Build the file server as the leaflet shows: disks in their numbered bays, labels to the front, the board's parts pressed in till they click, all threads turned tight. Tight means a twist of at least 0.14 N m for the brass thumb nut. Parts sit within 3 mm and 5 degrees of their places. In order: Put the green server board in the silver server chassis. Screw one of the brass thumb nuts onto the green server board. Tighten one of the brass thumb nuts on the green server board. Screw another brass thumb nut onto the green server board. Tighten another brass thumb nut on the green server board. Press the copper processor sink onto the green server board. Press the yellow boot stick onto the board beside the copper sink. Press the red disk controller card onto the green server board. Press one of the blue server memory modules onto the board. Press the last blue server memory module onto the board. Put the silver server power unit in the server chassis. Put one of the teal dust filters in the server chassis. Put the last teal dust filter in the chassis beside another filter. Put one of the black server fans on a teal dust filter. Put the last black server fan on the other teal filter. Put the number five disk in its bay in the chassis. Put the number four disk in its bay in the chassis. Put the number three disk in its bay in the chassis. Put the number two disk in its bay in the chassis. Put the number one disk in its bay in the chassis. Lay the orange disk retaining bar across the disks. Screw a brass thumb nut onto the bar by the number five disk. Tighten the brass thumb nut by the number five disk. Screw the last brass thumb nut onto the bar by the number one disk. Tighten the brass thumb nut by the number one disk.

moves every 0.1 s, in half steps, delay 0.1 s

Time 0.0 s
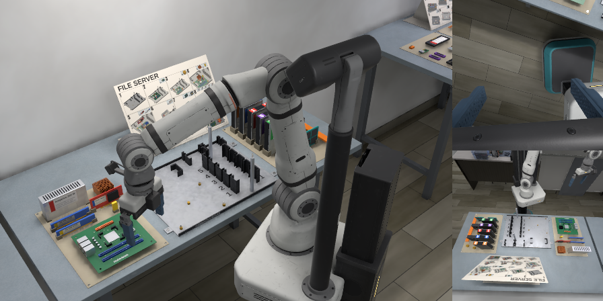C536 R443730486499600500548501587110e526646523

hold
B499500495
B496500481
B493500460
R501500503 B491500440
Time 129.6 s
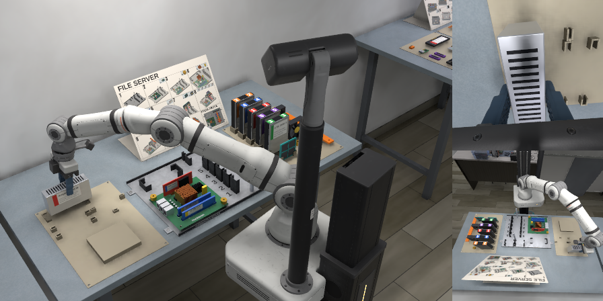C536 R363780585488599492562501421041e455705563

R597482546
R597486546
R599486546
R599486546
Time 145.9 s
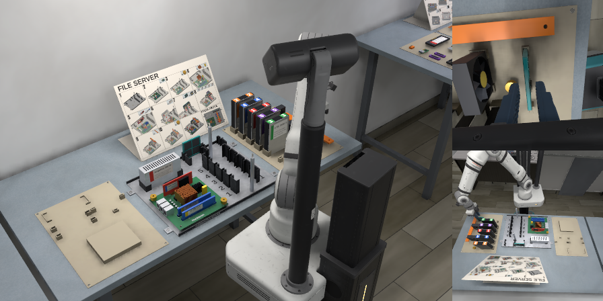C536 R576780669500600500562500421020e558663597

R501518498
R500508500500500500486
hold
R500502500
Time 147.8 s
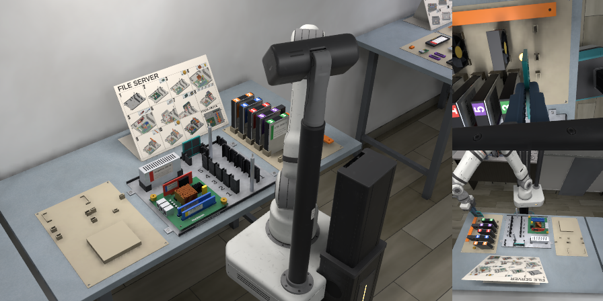C536 R565751668500600501562500421005e552655585

R416460500
R403484501
R395494500
R393500499
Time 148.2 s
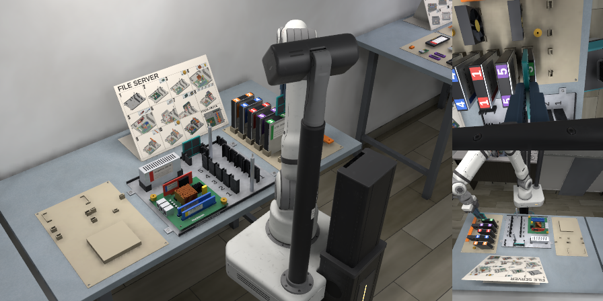C536 R546744669500600500562500421005e546653581

R393500499
R393500499
R391502499
R393508499
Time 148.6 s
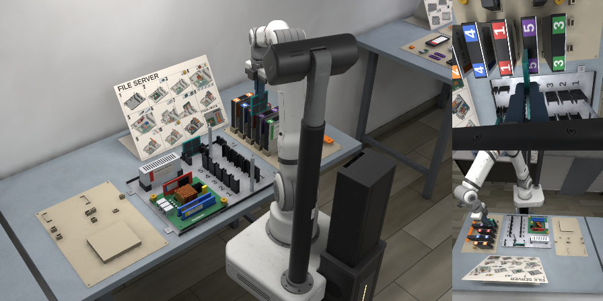C536 R523744669500600500562500421005e538654581

R395516500
R399530499
R404544499
R408554500
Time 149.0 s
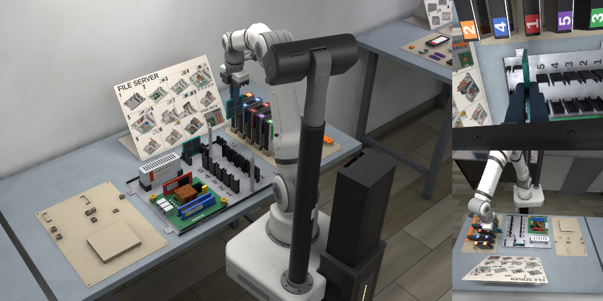C536 R500749669500600500562500421005e529656585

R411558501
R422566500
R437570499
R465566499
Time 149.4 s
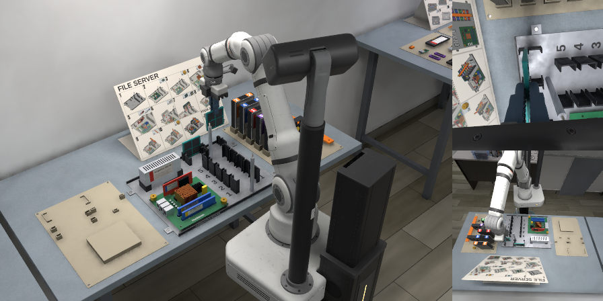C536 R482762669500600500562500421005e519663592

R488556498
R501536498
R500520500
R500508500
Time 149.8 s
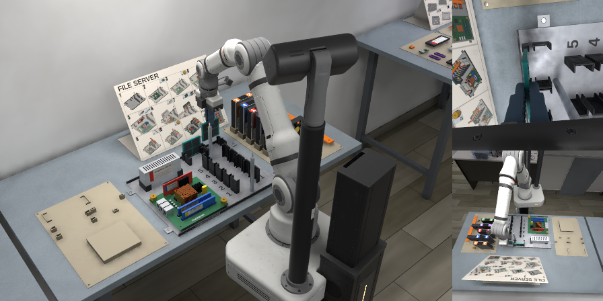C536 R479772669500600500562500421005e515667596

hold
hold
R502508501
R502518501
R500528500
